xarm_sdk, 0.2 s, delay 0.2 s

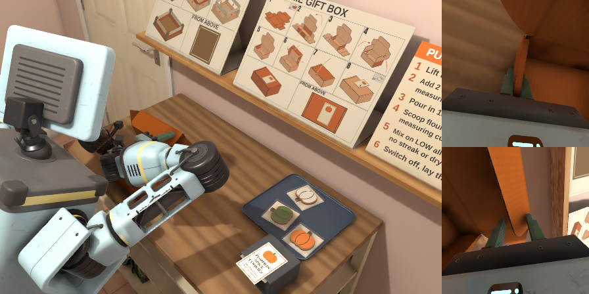R 495 -70 1047, 98 1 -18, 18 -1 98, 44. L 461 117 885, 58 1 -81, 1 -100 0, 9. Base. Camera -115 -842 1815, 57 52 -63, 67 -74 0
right.set_servo_cartesian([495.2, -69.9, 1047.0, 100.4, -0.6, 90.8])
right.set_gripper_position(338)
left.set_servo_cartesian([460.7, 116.5, 884.9, 179.8, -35.6, 1.0])
left.set_gripper_position(72)
base.move(0.0, 0.0, 0.0)

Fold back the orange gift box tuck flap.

right.set_servo_cartesian([496.6, -69.7, 1035.9, 102.0, -0.2, 90.6])
right.set_gripper_position(325)
left.set_servo_cartesian([463.1, 117.8, 875.7, 180.1, -37.1, 0.8])
left.set_gripper_position(64)
base.move(0.0, -0.1, 0.0)
